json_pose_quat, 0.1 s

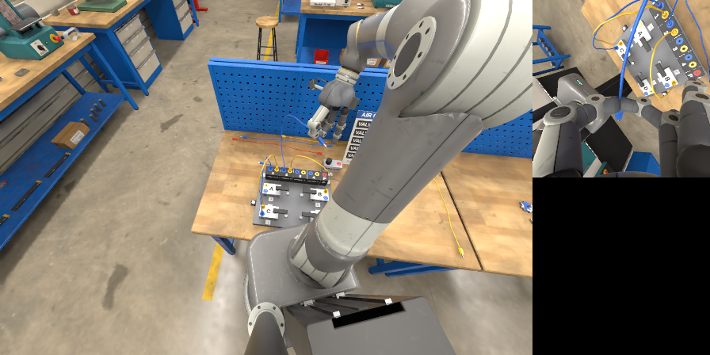R 409 -106 424, -32 37 -87, 43 -77 -48, 0, tips 0 -12 157, 30 105 172, 0 5 160, -30 95 176. Base. Camera 7 144 890, 51 -10 -85, -19 -98 0
{"arm": {"position": [0.409, -0.106, 0.424], "rotation": [0.229, -0.934, -0.254, 0.107], "gripper": 0.000, "thumb": [0.000, -0.012, 0.157], "index": [0.030, 0.105, 0.172], "middle": [0.000, 0.005, 0.160], "ring": [-0.030, 0.095, 0.176]}, "base": [0.000, 0.000, 0.000]}

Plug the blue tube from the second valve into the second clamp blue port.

{"arm": {"position": [0.392, -0.163, 0.403], "rotation": [0.254, -0.923, -0.289, 0.021], "thumb": [0.000, 0.012, 0.139], "index": [0.030, 0.107, 0.171], "middle": [0.000, -0.032, 0.126], "ring": [-0.030, 0.094, 0.176]}}
